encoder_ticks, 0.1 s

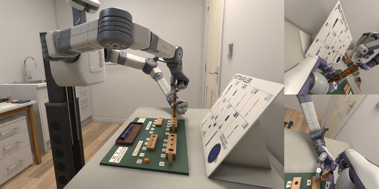R joints 95 25 -103 91 100 -43 2, 549 29 964, -13 3 -99, 47 88 -3, 3, tips 17 34 106, 18 58 108, 6 45 65, -10 41 58, -22 41 52. L joints 73 34 -122 72 44 50 124, 549 33 888, -39 -92 1, -92 39 8, 9, tips 15 -34 124, 24 -57 126, 6 -58 125, -10 -43 56, -22 -41 51. Torso joints 696. Base. Camera 570 -825 1121, -22 96 -18, 97 22 -3
3128,2334,874,3082,3189,1553,2074,3,17,34,106,18,58,108,6,45,65,-10,41,58,-22,41,52,2878,2431,659,2869,2544,2619,3459,9,15,-34,124,24,-57,126,6,-58,125,-10,-43,56,-22,-41,51,696,0,0,2048

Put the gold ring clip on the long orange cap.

3126,2334,874,3082,3188,1555,2074,0,18,36,105,19,55,106,6,45,65,-11,42,58,-21,40,53,2878,2431,659,2869,2544,2619,3459,0,18,-57,115,21,-44,121,6,-48,121,-10,-43,56,-21,-41,51,696,0,0,2048
